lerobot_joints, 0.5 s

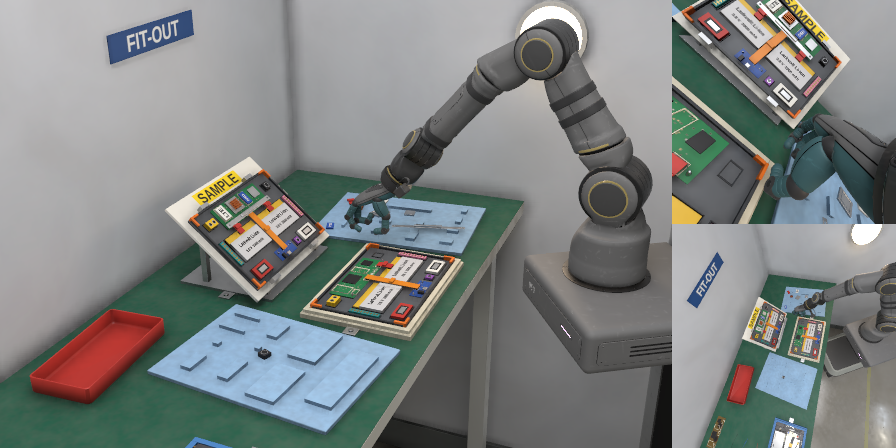R joints 39 24 -3 115 63 10 -65, 434 -281 41, 4 6 -100, 82 -57 0, 15, tips 14 20 90, 14 59 92, 5 37 62. Torso joints 494. Base. Camera 716 1253 764, -13 -90 -41, -99 15 -3
{"j1.pos": 38.8, "j2.pos": 23.8, "j3.pos": -3.2, "j4.pos": 115.4, "j5.pos": 63.1, "j6.pos": 9.5, "j7.pos": -64.8, "grip.pos": 19, "thumb_x.pos": 13.8, "thumb_y.pos": 20.1, "thumb_z.pos": 90.3, "index_x.pos": 14.0, "index_y.pos": 58.6, "index_z.pos": 91.5, "middle_x.pos": 4.8, "middle_y.pos": 36.7, "middle_z.pos": 62.2, "t1.pos": 494.2, "forward.pos": 0.0, "left.pos": 0.0, "turn_left.pos": 0.0}

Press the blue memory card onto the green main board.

{"j1.pos": 35.7, "j2.pos": 45.8, "j3.pos": -16.0, "j4.pos": 82.9, "j5.pos": 52.7, "j6.pos": 23.7, "j7.pos": -49.3, "grip.pos": 19, "thumb_x.pos": 14.0, "thumb_y.pos": 19.8, "thumb_z.pos": 90.6, "index_x.pos": 14.6, "index_y.pos": 58.9, "index_z.pos": 91.6, "middle_x.pos": 4.8, "middle_y.pos": 36.8, "middle_z.pos": 62.4, "t1.pos": 494.2, "forward.pos": 0.1, "left.pos": 0.1, "turn_left.pos": 0.0}
